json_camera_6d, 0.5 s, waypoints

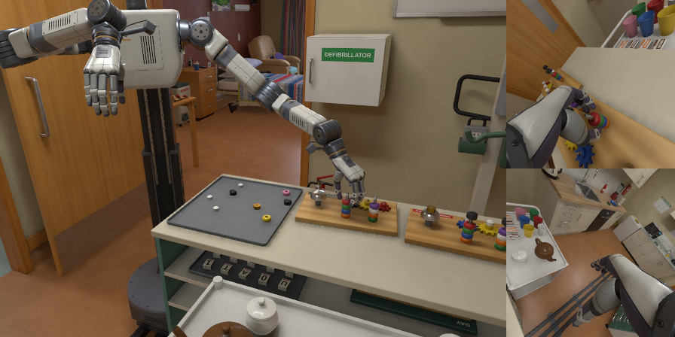R -328 -154 883, 2 92 39, 12 38 -92, 96, tips 15 -12 123, 21 106 124, 4 106 125, -13 107 122, -28 104 102. L 300 96 1176, 2 92 39, -65 -28 70, 37, tips 15 -21 124, 24 -73 125, 6 -73 125, -10 -40 63, -21 -39 58. Base. Camera 640, -2 -92 -39
{"right": {"position": [-0.328, -0.154, 0.883], "rotation": [0.993, -0.063, 0.099, 0.115, 0.382, -0.917], "gripper": 0.096, "thumb": [0.015, -0.012, 0.123], "index": [0.021, 0.106, 0.124], "middle": [0.004, 0.106, 0.125], "ring": [-0.013, 0.107, 0.122], "little": [-0.028, 0.104, 0.102]}, "left": {"position": [0.300, 0.096, 1.176], "rotation": [-0.756, 0.266, -0.599, -0.655, -0.280, 0.702], "gripper": 0.037, "thumb": [0.015, -0.021, 0.124], "index": [0.024, -0.073, 0.125], "middle": [0.006, -0.073, 0.125], "ring": [-0.010, -0.040, 0.063], "little": [-0.021, -0.039, 0.058]}, "base": [0.000, 0.000, 0.000]}

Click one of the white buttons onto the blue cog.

{"right": {"position": [-0.329, -0.154, 0.883], "rotation": [0.993, -0.063, 0.099, 0.115, 0.382, -0.917], "gripper": 0.096, "thumb": [0.015, -0.012, 0.123], "index": [0.021, 0.106, 0.124], "middle": [0.004, 0.106, 0.125], "ring": [-0.013, 0.107, 0.122], "little": [-0.028, 0.104, 0.102]}, "left": {"position": [0.281, 0.038, 1.168], "rotation": [-0.858, 0.208, -0.470, -0.514, -0.318, 0.797], "gripper": 0.038, "thumb": [0.015, -0.020, 0.125], "index": [0.024, -0.073, 0.125], "middle": [0.006, -0.074, 0.125], "ring": [-0.010, -0.040, 0.066], "little": [-0.022, -0.039, 0.060]}, "base": [0.000, 0.000, 0.000]}
